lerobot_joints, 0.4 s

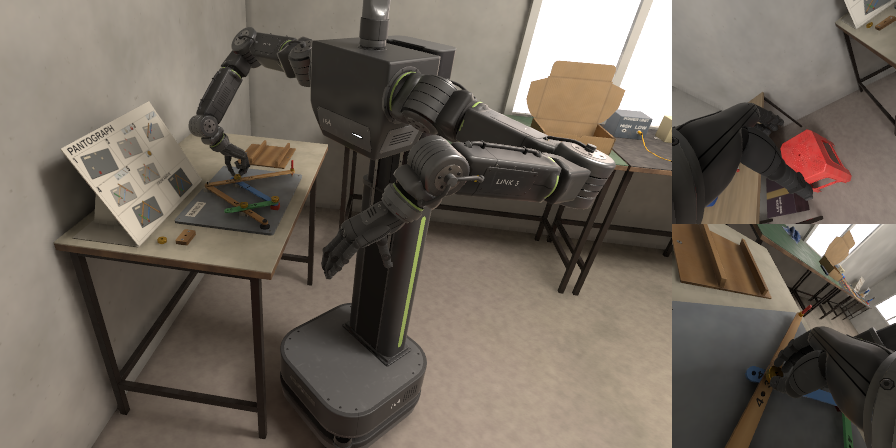R joints 63 94 -108 110 93 -81 -155, 180 -458 58, 0 0 -100, -98 20 0, 12, tips 12 27 104, 20 52 105, 5 51 105, -8 34 56, -18 33 50. L joints 130 104 -123 124 91 -63 -8, 398 372 278, 0 0 -100, -87 50 0, 81, tips 13 10 103, 18 -89 104, 3 -90 105, -11 -90 102, -24 -88 86. Torso joints 749. Base. Camera 804 773 699, -56 -64 -52, -77 63 6
{"right_j1.pos": 63.4, "right_j2.pos": 93.7, "right_j3.pos": -108.3, "right_j4.pos": 109.7, "right_j5.pos": 93.3, "right_j6.pos": -80.5, "right_j7.pos": -155.4, "right_grip.pos": 15, "right_thumb_x.pos": 12.5, "right_thumb_y.pos": 26.9, "right_thumb_z.pos": 104.3, "right_index_x.pos": 19.8, "right_index_y.pos": 51.7, "right_index_z.pos": 105.1, "right_middle_x.pos": 5.1, "right_middle_y.pos": 51.3, "right_middle_z.pos": 104.5, "right_ring_x.pos": -8.2, "right_ring_y.pos": 33.9, "right_ring_z.pos": 55.5, "right_little_x.pos": -18.1, "right_little_y.pos": 32.9, "right_little_z.pos": 49.7, "left_j1.pos": 130.1, "left_j2.pos": 103.6, "left_j3.pos": -122.8, "left_j4.pos": 123.9, "left_j5.pos": 91.2, "left_j6.pos": -63.5, "left_j7.pos": -8.0, "left_grip.pos": 100, "left_thumb_x.pos": 12.6, "left_thumb_y.pos": 10.3, "left_thumb_z.pos": 103.3, "left_index_x.pos": 17.7, "left_index_y.pos": -89.1, "left_index_z.pos": 104.2, "left_middle_x.pos": 3.4, "left_middle_y.pos": -89.6, "left_middle_z.pos": 105.2, "left_ring_x.pos": -10.5, "left_ring_y.pos": -90.1, "left_ring_z.pos": 102.1, "left_little_x.pos": -23.7, "left_little_y.pos": -87.9, "left_little_z.pos": 85.7, "t1.pos": 748.5, "forward.pos": 0.0, "left.pos": 0.0, "turn_left.pos": 0.0}

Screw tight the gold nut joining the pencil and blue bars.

{"right_j1.pos": 52.9, "right_j2.pos": 97.9, "right_j3.pos": -103.0, "right_j4.pos": 100.2, "right_j5.pos": 121.2, "right_j6.pos": -64.8, "right_j7.pos": -140.3, "right_grip.pos": 15, "right_thumb_x.pos": 13.2, "right_thumb_y.pos": 27.2, "right_thumb_z.pos": 104.5, "right_index_x.pos": 19.7, "right_index_y.pos": 51.8, "right_index_z.pos": 104.9, "right_middle_x.pos": 5.2, "right_middle_y.pos": 51.9, "right_middle_z.pos": 105.1, "right_ring_x.pos": -8.2, "right_ring_y.pos": 34.0, "right_ring_z.pos": 55.6, "right_little_x.pos": -18.0, "right_little_y.pos": 32.9, "right_little_z.pos": 49.6, "left_j1.pos": 130.9, "left_j2.pos": 103.7, "left_j3.pos": -123.8, "left_j4.pos": 124.0, "left_j5.pos": 90.9, "left_j6.pos": -63.4, "left_j7.pos": -7.9, "left_grip.pos": 100, "left_thumb_x.pos": 12.6, "left_thumb_y.pos": 10.3, "left_thumb_z.pos": 103.3, "left_index_x.pos": 17.7, "left_index_y.pos": -89.1, "left_index_z.pos": 104.2, "left_middle_x.pos": 3.4, "left_middle_y.pos": -89.6, "left_middle_z.pos": 105.2, "left_ring_x.pos": -10.5, "left_ring_y.pos": -90.1, "left_ring_z.pos": 102.1, "left_little_x.pos": -23.7, "left_little_y.pos": -87.9, "left_little_z.pos": 85.7, "t1.pos": 750.1, "forward.pos": 0.0, "left.pos": 0.2, "turn_left.pos": 0.0}
